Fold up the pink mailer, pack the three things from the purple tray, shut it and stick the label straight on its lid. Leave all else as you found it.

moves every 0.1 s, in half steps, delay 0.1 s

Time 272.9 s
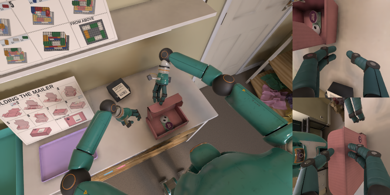C561 R520678343484565425469569566034t500474645i512525646m488525646e586636339 L485706326543590508421541455027t500523645i512479646m488479646e444647247

L503514529501498489500
L513520527505498487500
L521526524508496484500e509524505
L528528523512496481500
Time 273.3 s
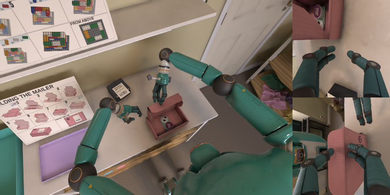C561 R520678343484564425469569566034t500474645i512525646m488525646e586636339 L488711333552585511427551454029t500524645i512477646m488477646e448653252

L535526524513496480500
L547526522513496475500
L558526523514496473500
L561524522513496475500
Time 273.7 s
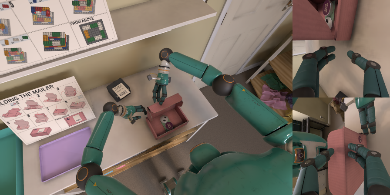C561 R520678343484564425469569566034t500474645i512525646m488525646e586636339 L497715337564574519437565458029t500524645i512477646m488477646e450660253

L558520518513496480500
L554516514508498488500
L545510509502498496500e512510511
L526504506e504498509
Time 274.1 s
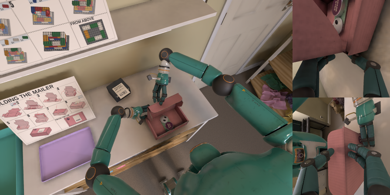C561 R520677343484564425469569566034t500474645i512525646m488525646e586636339 L511719341572564525447575461029t500524645i512477646m488477646e456669254

L508500502
hold
hold
hold
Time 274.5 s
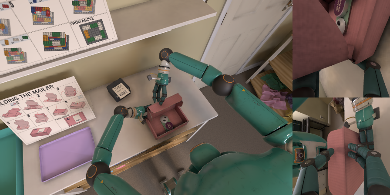C561 R520678343484564425469569566034t500474645i512525646m488525646e586636339 L512719342572564525447575461029t500524645i512477646m488477646e456669254

hold
R502504496511500505500t500501500i500499500m500499500
R505508491521500511500t500509498i500493499m500493499
R511510488527500514500t500502500i500498500m500498500
R511510483530500515500t500509497i500493498m500493498
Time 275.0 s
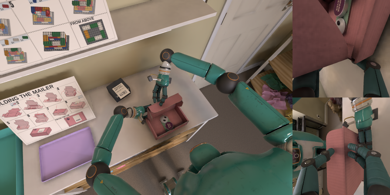C561 R520679342481571432465560572027t500477644i512522646m488522646e597635345 L511719342572564525447575461029t500524645i512477646m488477646e456669254

R513512480532500516500t500498501i500502500m500502500
R515512471528500516500i500502501m500502501
R516510468526500515500t500495502i500504501m500505501
R517510466527500514500i500503501m500502501
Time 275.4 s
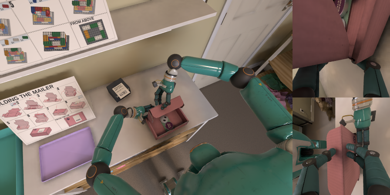C561 R522681338474581448460540583027t500477645i512521646m488522646e609634348 L511719341572564525447575461029t500524645i512477646m488477646e456669254

R517514466527500514500t500496501i500503500m500502500e552484508
R517518466527500514500t500497501i500502500
R518522469529500515500t500496501i500502500m500502500
R517524471529500515500
